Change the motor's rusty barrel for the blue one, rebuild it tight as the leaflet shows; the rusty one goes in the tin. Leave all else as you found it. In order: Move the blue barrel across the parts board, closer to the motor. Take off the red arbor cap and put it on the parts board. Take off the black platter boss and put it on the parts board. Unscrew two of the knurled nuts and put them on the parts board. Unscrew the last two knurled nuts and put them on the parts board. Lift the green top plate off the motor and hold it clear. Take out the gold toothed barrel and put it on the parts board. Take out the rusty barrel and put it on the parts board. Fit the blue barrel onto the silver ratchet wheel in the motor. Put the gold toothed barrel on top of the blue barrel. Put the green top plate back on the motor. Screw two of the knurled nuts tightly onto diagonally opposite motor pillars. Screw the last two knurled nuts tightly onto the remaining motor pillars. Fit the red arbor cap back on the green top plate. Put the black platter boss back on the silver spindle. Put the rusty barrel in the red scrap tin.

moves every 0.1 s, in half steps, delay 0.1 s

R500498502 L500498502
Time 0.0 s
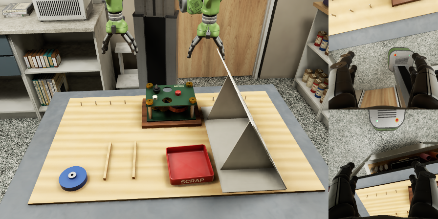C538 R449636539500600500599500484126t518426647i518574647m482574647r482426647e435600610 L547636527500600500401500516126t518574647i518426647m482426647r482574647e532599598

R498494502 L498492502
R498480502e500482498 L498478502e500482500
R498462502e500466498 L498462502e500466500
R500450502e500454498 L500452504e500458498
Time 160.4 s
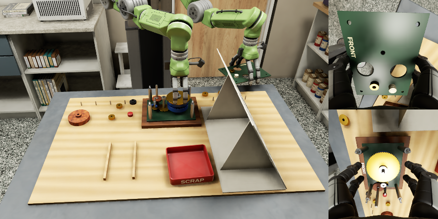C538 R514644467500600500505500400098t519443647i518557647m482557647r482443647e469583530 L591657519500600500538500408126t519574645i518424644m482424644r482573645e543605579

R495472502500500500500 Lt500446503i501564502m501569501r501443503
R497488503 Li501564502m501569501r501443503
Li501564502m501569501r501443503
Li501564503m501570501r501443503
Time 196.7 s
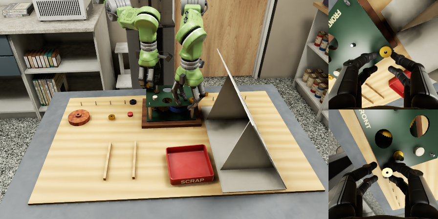C538 R485644482500600500471500404026t519479647i518522647m482521646r482479647e449592551 L522645447500600501580501440027t519522647i518479647m482479646r482520646e528579524

R465500478 L547494548
R517494463 L523498563i500503499
R560496472 L489500545i500509498
R565498501 L460502499
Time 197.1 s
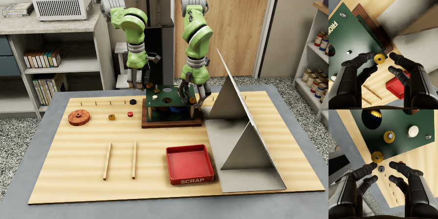C538 R477644479500600500471500404027t518478647i518521647m482521646r482479647e448592549 L527644452500600499580500440029t519521647i518476648m482479646r482520646e531583530

R536498525t501508499 L455504459i500501500
R482502540t500502500 L478500446
R442500533 L511498462
R438500502e480514510 L539494505e512488485
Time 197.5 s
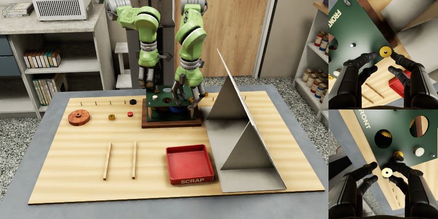C538 R485644482500600500471500404026t518480647i518522647m482521646r482479647e449592551 L522645447500600501580501440026t519522647i518479647m482479646r482520646e528579524

R466500476i500493498e495508490 L545494547e524536540
R517494463e521494450 L523498563i500503499
R560496472i500499500e534490450 L492500548i500509498
R565496501e525492483 L460500499
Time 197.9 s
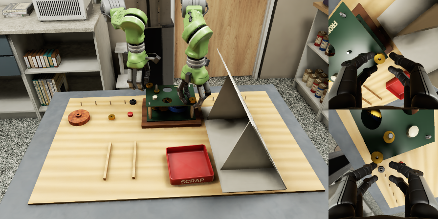C538 R476645479501600500471500404026t518479647i518521647m482521646r482479647e448593549 L527644450500600500580500440032t519521647i518473648m482479646r482520646e531583530

R535498527t502509497i500501500 L454504461i500501500
R482504540t501503499 L475500456
R444500534 L503500478t499495499
R449498512i500499500 L515496505
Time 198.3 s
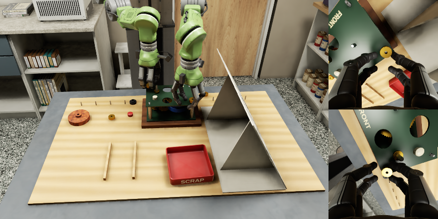C538 R485644482500600500471500404026t519480646i518522647m482521646r482479647e449592551 L522645448500600501580501440027t519522647i518479647m482479646r482520646e528580525

R478498490t500499500i500493499 L515494524
R510496482 L512496521
R525498489i500499500
R519500494 Lt500501500
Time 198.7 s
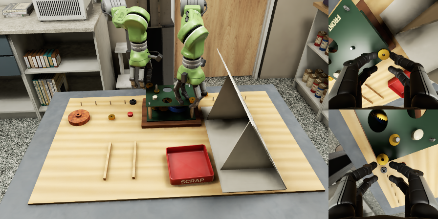C538 R479644481501600500471500404026t519479646i518521647m482521646r482479647e448592551 L524644450500600500580500440025t518521647i518479647m482479646r482520646e530581527

hold
R499500502
Li500502499
Rt499501500 Lt500499500i500503499
